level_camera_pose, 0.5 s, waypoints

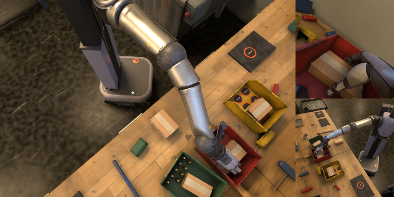R 319 744 3, 34 94 9, 65 -17 -74, 81, tips 13 -8 104, 18 86 105, 3 86 106, -10 87 102. Camera 772, 0 95 32, 100 0 0
R580686251534594509565483426081t500500500i500500500m500500500r500500500

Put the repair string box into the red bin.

R577661253i500501500m500502500
